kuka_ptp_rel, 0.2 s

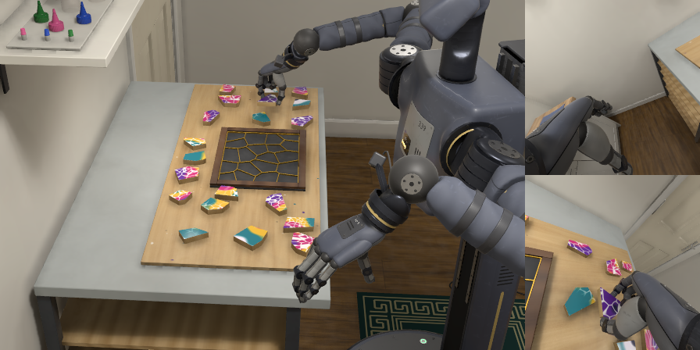R joints 86 122 -97 119 55 -55 58, 309 -616 902, 0 0 -100, 67 -74 0, 25, tips 15 19 124, 15 74 125, 6 44 69, -9 40 61, -21 40 55. L joints 110 94 -81 128 85 -82 34, 421 384 1079, 0 0 -100, -100 0 0, 96, tips 15 12 123, 21 -106 124, 4 -106 125, -13 -107 122, -28 -104 102. Torso joints 646. Base. Camera 726 1244 1867, -17 -82 -54, -98 20 1

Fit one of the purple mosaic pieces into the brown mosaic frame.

R: PTP_REL {A1 -0.99, A2 1.22, A3 0.50, A4 3.10, A5 8.92, A6 7.43, A7 -19.42}
R: GRIP(10.5)
R: SET_middle({middle_x 0.0, middle_y 0.1, middle_z -2.8})
R: SET_ring({ring_x 0.0, ring_y -0.1, ring_z -1.5})
R: SET_little({little_x -0.2, little_y -0.1, little_z -1.3})
L: PTP_REL {A1 0.04, A2 -0.06, A3 0.04, A4 0.01, A5 0.01, A6 -0.08, A7 0.06}
